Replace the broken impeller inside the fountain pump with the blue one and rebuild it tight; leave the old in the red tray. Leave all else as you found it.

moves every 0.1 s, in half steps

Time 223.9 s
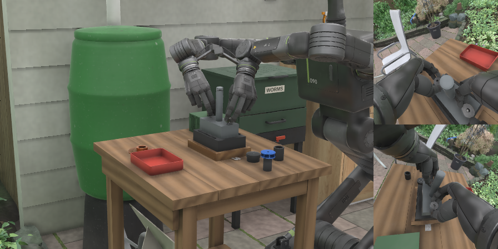C516 R520601662534594504511500401019t514530624i524563625m507564626r489543556l478542551e520562758 L533601642466594496489500599019t515470625i524437625m506436626r490457556l478458551e597541612

hold
hold
hold
R504494499 L502494500
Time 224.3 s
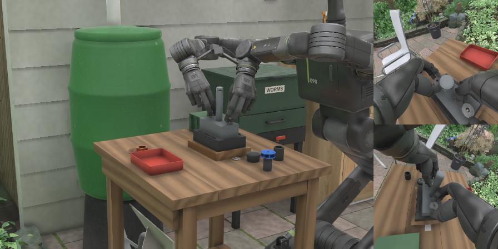C516 R520601662534594504511500401019t514529624i524563625m507564626r489543556l478542551e520562758 L533601642466594496490500599019t515470624i524437625m506436626r490457556l478458551e597541612

R504486499 L502488500
R504472499500502500500 L504476499
R498462502500504500500 L503468497
R483464518500510500500 L499472484500506500500
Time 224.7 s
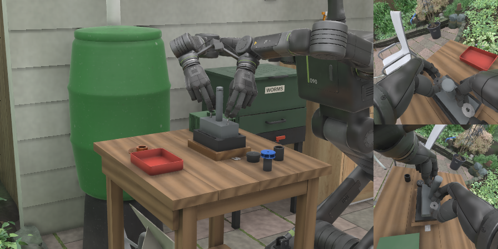C516 R519596662534594503509500400019t514529624i524563625m507564626r489543556l478542551e520560758 L533597641466594496490500599019t515470624i524437625m506436626r490457556l478458551e598540612

R464476534500520500500t501507499m499495498e502484538 L491486467500512500500
R450500545500530500500 L482502445500522500500
R449522548500536500500 L478516433500532500500
R456542542500538500500 L479526429500538500500e546520449
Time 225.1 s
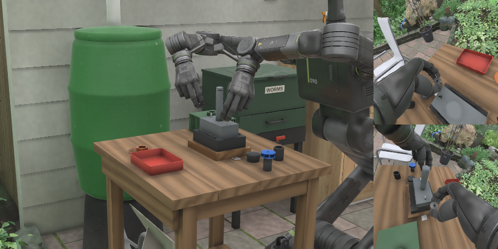C516 R510598671534594496488500401019t514529624i524563625m506564625r489543556l478542551e520559768 L529598631466594502507500600019t515470624i524437625m506436626r490457556l478458551e604540605

R464550534500538500500 L480528435500538500500t501490497i499505499m500505498e547518453
R475558528500540500500 L483528438500538500500t501489497e546520457
R482564520500540502500 L482528443500538502500i499506498m500506497
R491572514500540502500e508506529 L484530446500538502500
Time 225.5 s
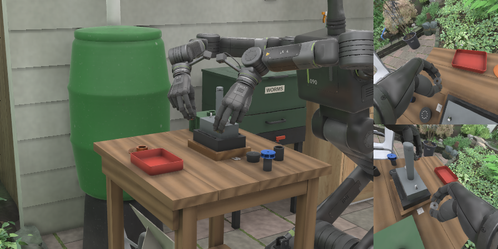C516 R504610675532594487462500407019t514529624i524563625m506564625r489543556l478542551e522562778 L525605619468594511533500595018t515470624i524437625m506436625r490457556l478458551e613544596

R494578509502538500500e503508516 L484534446498538502500t501489497
R497572507500532500500 L484536446498536500500
R501566504500524500500 L483546448500536500500
R500544502500514502500 L484550452500536502500
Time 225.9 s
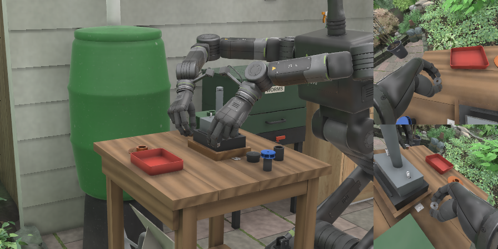C516 R503624676529594481444500417019t514529624i524563625m506564625r489543556l478542551e522565781 L521613609472594519555500583018t515470624i524437625m506436625r490457556l478458551e620551591

R502530502500506500500 L487560458500536502500e517536486
R502516500500502500500 L492560471500530500500
R502508500 L497552484500522500500
R502504500 L499540496
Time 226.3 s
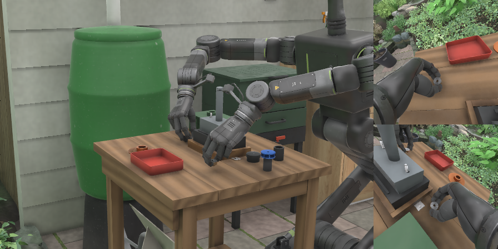C516 R503628676528594481443500418019t514529624i524563625m506564625r489543556l478542551e522566780 L520623604476594523569500572018t515470624i524437625m506436625r490457556l478458551e622557588

L502526500500504502500t500492498i499504499m500503499
L500514502
R502498502 L500506502
hold
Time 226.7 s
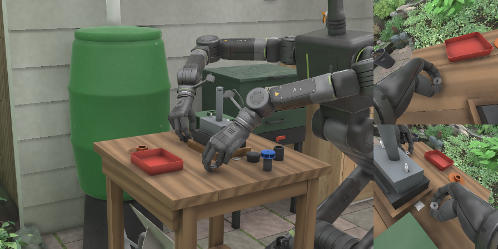C516 R503628676528594481443500418019t515529624i524563625m506564625r489543556l478542551e522566780 L519628604475594524571500571018t515470624i524437625m506436625r490457556l478458551e622560588

L502500502
hold
hold
hold
hold
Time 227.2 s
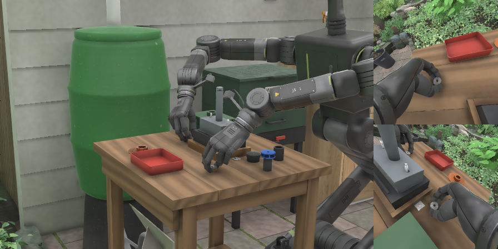C516 R503628676528594481443500418019t515529624i524563625m506564625r489543556l478542551e522566780 L519628604475594524571500571018t515470624i524437625m506436625r490457556l478458551e622560588

R500500502
L502500500
hold
Rt501509498m500494498
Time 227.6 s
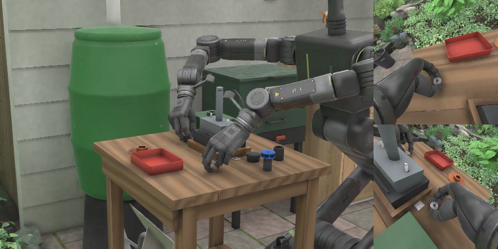C516 R503628676528594481443500418019t515529624i524563625m506564625r489543556l478542551e522566780 L519628604475594524571500571018t515470624i524437625m506436625r490457556l478458551e622560588

Rt502510497m500494497
Rt502511496i499497499m500493497 Lt501490497m500505498
Rt500506499i500498500m500497499 Lt500495499i499503499m500502499
Rt499499500i500499500m500500501 Lt499500500i500501500m500500501
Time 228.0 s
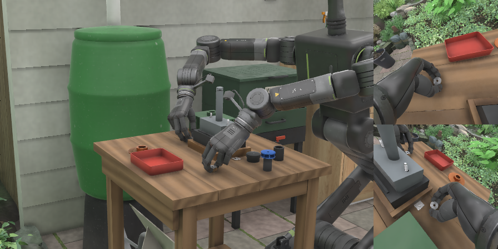C516 R503628676528594481443500418019t516530624i524563625m506563625r489543556l478542551e522566780 L519628604475594524571500571019t516470624i524437625m506436625r490457556l478458551e622560588

Ri500501500m500501501 L502498502500498500500t500501500i500499500m500499500
R502498500500498500500t499499500i500502500m500502500 Lt500501500i500498500m500498500
R502490500t500499500i500503500m500503500 L500490502t500502500i500498500m500497500
R502472500500500500500t500498500i500503500m500504500 L500472502500502500500t500503500i500497500m500497500
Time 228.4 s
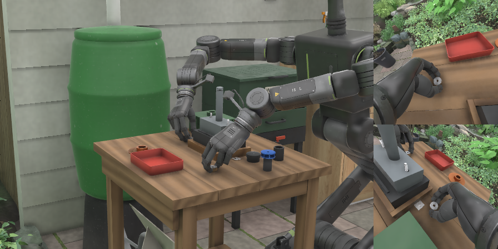C516 R503627676529594481444501417024t515527624i524565625m506566625r489543556l478542551e522566780 L519627604475594524570500571024t515472625i525434625m506433625r490457556l478458551e622560588

R504442499501502504500t500493500i500508500m500509500r500499504l500498502 L511446504496510499500t500507500i500493500m500493500r500502504l500501503e512466497
R504412499504502507500m500507500l501498503 L531422510491520496500i499494500m500495500r500501504e531452491
R507390494506500511500r500498507l501498505e501442494 L550412516487528495500r500502507l501502506e545444490
R512380489509500512500l500500504e501436485 L561418520484532493500t500501500l500501503
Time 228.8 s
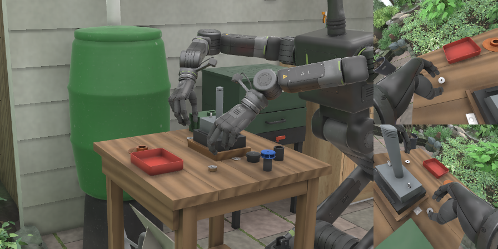C516 R503613676525595483443500418037t515521624i524572625m506573625r490541560l479540554e523559781 L524615606480596521578502563035t515478624i524428626m506428625r490459561l478460555e628552587

R523380481512500516500r500501503l500500502e502430473 L564428521484534491500r500500503l500500503
R529386471512500518500r500500502l500500502e502432463 L562438522484536491500r500500502l500500502
R538388459512500518500r500500502e503428448 L560438522484538491500r500500502
R549402451514500516500r500499502l501500502e507432435 L564446521484536491500e526490498
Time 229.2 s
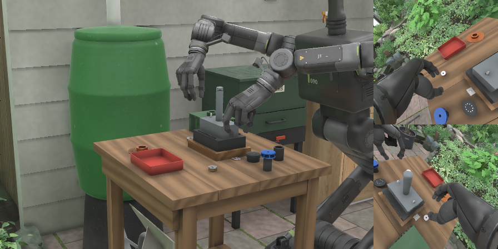C516 R509589670512599491443500418038t515520624i524573625m506573625r490541565l478539558e523545775 L539601610491599513592503539036t515479625i524428626m506428625r490459565l478460558e638544585

R559408440512500516500e510430422 L564438523484538491500r500500501l501500501e550480495
R565424433512500516500e517432415 L569438524484536491500e554474497
R567446432509500514500l500500501e519444414 L569440524486532493500e549476500
R560468438506500511500e518460421 L562448524488526492500l500501501e543486499
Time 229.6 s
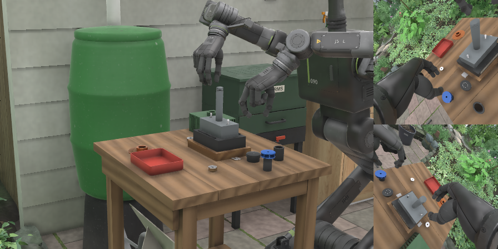C516 R520576659503600498443500418038t515520624i524573625m506573625r490540566l479539559e526532759 L550591613497600504598502519036t515479625i524428626m506428625r490459566l479460559e648540584

R546494455503500505500e512480442 L548458516491518496500e533490501
R525522474503500503500 L534472513495512497500
R510546492 L519482510498506498500
R502564500 L510488508500504498500
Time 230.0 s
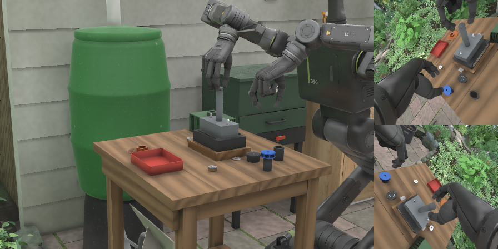C516 R526580652500600501443500418038t515520624i524573625m506573625r490540566l478539560e527530751 L558585616499600500600501509036t515479625i524428626m506428625r490459566l479461560e654539584

R501568504 L505492505
R501566504
R503554503e492520500 L502496502
R501538504
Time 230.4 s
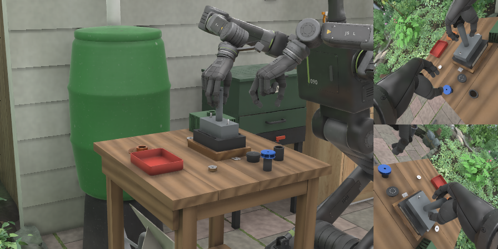C516 R526593652500600500443500418038t515520624i524573625m506573625r490540566l478539560e525536750 L558584616500600500600500509036t515479625i524428626m506428625r490459566l479461560e654539585

R500522502
R500514502
R500506502
hold
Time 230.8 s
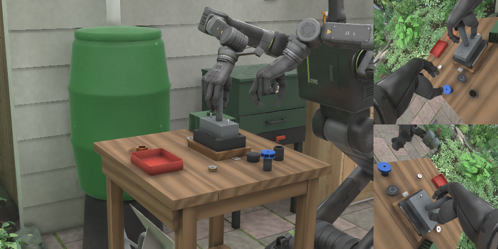C516 R526596652500600500443500418038t515520624i524573625m506573625r490540566l478539560e525537750 L559584616500600500600500509036t515479625i524428626m506428625r490459566l479461560e655539585

hold
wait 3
R501496504 L499496504
hold
hold
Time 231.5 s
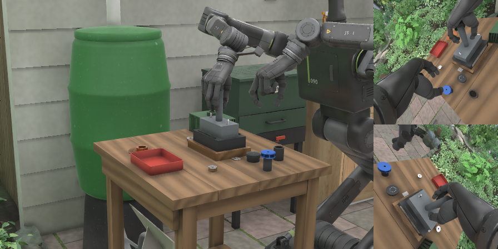C516 R526595652500600500443500418038t515520624i524573625m506573625r490540566l478539560e525537750 L558584616500600500600500509036t515479625i524428626m506428625r490459566l479461560e654538585

hold
Rt500503500i500498500m500498500 Lt500502500i500498500m500498500
Rt500505500i500496500m500496500 Lt500508500i500492500m500492500
Rt500505500i500496500m500496500 Lt500513500i500487500m500487500
Rt500505500i500496500m500496500 Lt500512500i500488500m500488500
Rt500504500i500496500m500496500 Lt500508500
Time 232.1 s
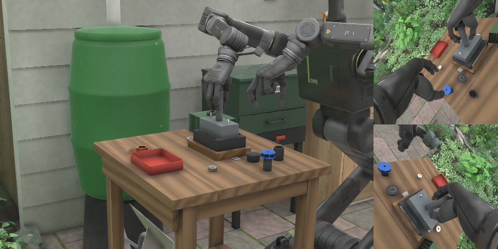C516 R526595652500600500443500418029t515525624i524569625m506569625r490540566l478539560e525537750 L558584616500600500600500509056t515488625i524417626m507417625r490459566l479461560e654538585

Rt500504500i500496500m500496500
Rt500504500i500496500m500496500
Rt500504500i500496500m500496500
Rt500504500i500496500m500496500
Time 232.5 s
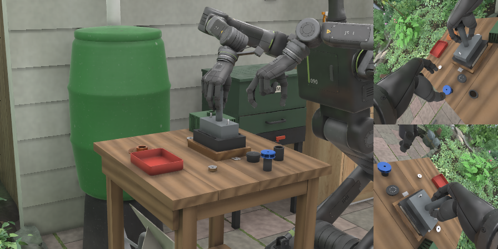C516 R526595652500600500443500418018t515530625i524563625m506564625r490540566l478539560e525537750 L558584616500600500600500509066t515494625i524413626m507413625r490459566l479461560e654538585

Rt500499500i500496500m500495500
Rt500502499i500499500m500499500
Rt501510497i499497498m500497498r500500499l501500499
Rt501518495i498494498m499495497r500500497l501500497
Rt502521493i498491497m499492496
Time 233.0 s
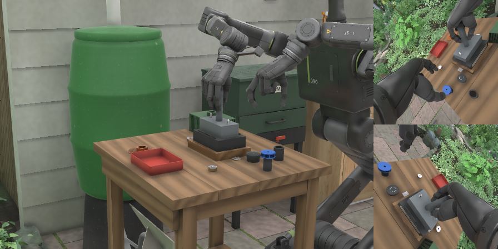C516 R526596652500600500443500418014t515532624i524562625m506562625r490540564l479539558e525537750 L558584616500600500600500509066t515494625i524413626m507413625r490459566l479461560e654538585

Rr500500497l501500497
Ri499490497r500500497 L499498504
Rm500492497l500500498 L496500509
R498494502r500500497l500500498 L491502514
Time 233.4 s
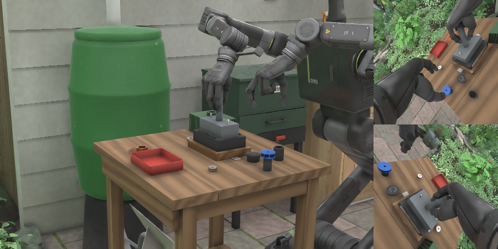C516 R526595652500600500443500418014t515533624i524561625m506561625r490540561l479540555e525537750 L558584617500600500600500509066t515494625i524413626m507413625r490459566l479461560e654538585

R500488502l500500498 L487504517
R500472502r500501497l500501498 L484504522
R500456502 L481506525
R501440504 L476508532
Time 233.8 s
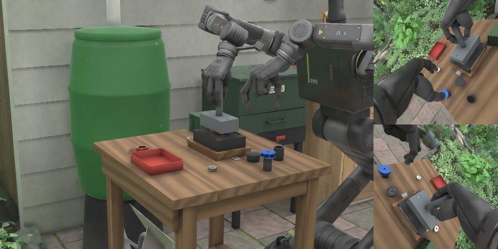C516 R526591652500600500443500418014t515533624i524562625m506562625r490541558l478540553e525536750 L555586620500600500600500509066t515494625i524413626m507413625r490459566l479461560e649537585

R501432504r500501499l500501498e511470506 L473510534
R498428502e513470501 L469512537
R491432504e511476502 L469512537
R465448509t502518494m500491496r500501499e503492512 L471512537
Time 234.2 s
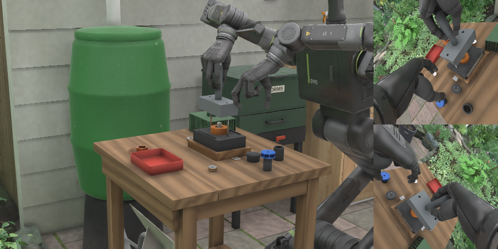C516 R524577652500600500443500418014t515533624i524562625m506562625r490542557l478541551e527530751 L548589628500600500600500509066t515494625i524413626m507413625r490459566l479461560e641536587

R434466518e496506517 L471512537
R407490524e489522523 L469512537
R395512526e486530521 L468514540
R395534526e483540518 L470514539
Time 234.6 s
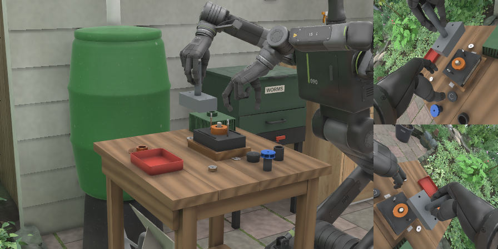C516 R509576656500600500443500418014t515533624i524562625m506561625r490542556l478541551e526533755 L543591634500600500600500509066t515494625i524413626m507413625r490459566l479461560e632535590

R401548523e482544512 L471512537
R414566520e485546507 L471512537
R428580517 L469514537
R450590513 L459520548
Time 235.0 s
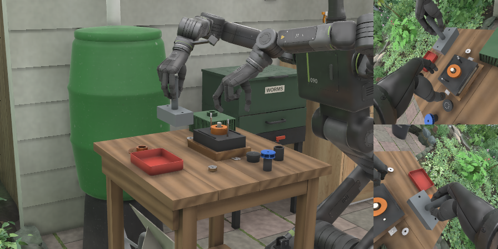C516 R489590660500600500443500418014t515533624i524562625m506561625r490542556l478541551e523542757 L535595642500600500600500509066t515494625i524413626m507413625r490459566l479461560e623534594

R469598509 L453530557
R487586505 L454530555e433508541
R497566503e494530499 L466524540
R502544502e496520499 L481520525
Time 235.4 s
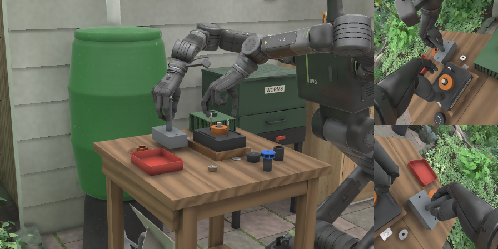C516 R486608661500600500443501418014t515533624i524562625m506561625r490542556l478541551e521551757 L526601651501600500600499509066t515494625i524413626m507413625r490459566l479461560e610535602

R504524499e500508498 L492514512
R504512499 L501510504
R504506499 L502506502
hold
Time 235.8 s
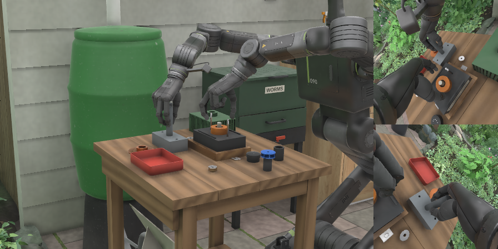C516 R486611661500600500443500418014t515533624i524562625m506561625r490542556l478541551e520553757 L526603653500600500600500509066t515494625i524413626m507413625r490459566l479461560e608537603

hold
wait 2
Ri497489496r499501500
L504498499
L503498497
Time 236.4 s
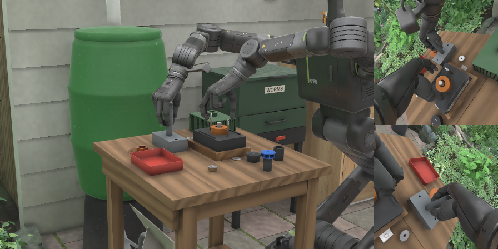C516 R486611661500600500443500418014t515533624i523562625m506561625r490543556l478541551e520553757 L526603652500600500600500509066t515494625i524413626m507413625r490459566l479461560e608537603

L503498497
hold
hold
hold
L504508499t500498500m500501500
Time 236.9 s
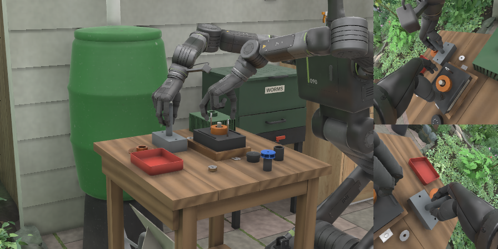C516 R486611661500600500443500418014t515532624i523562625m506561625r489543556l478541551e520553757 L526603652500600500600500509066t515494625i524413626m507413625r490459566l479461560e609537602

L504518499t500491500i500504500m500504500r500500499l500499499
L504528499t500497500i500501500m500502500r500501500l501500500
L502532500t500491499i500505499m500505499r500500499l500500499
L502530500t500504500i500499500m500499500r500500501l500500501
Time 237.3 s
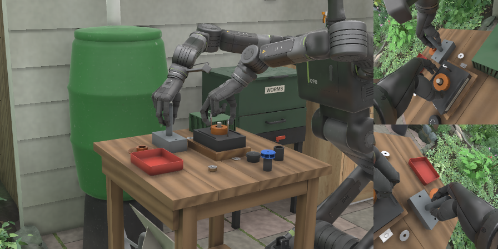C516 R486611661500600500443500418014t515532624i523562625m506561625r489543556l478541551e520553757 L526608652500600500600500509056t515488624i524416625m507416625r490460565l479461559e608540602

L502522502
L502512502
L502508502
hold
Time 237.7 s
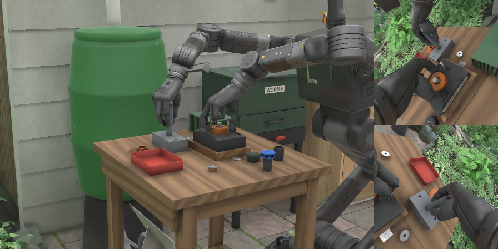C516 R486611661500600500443500418014t515532624i523562625m506561625r489543556l478541551e520553757 L526612652500600500600500509062t515492625i524414626m507415625r490460566l478461560e607542602

hold
L502498500498500500500
hold
hold
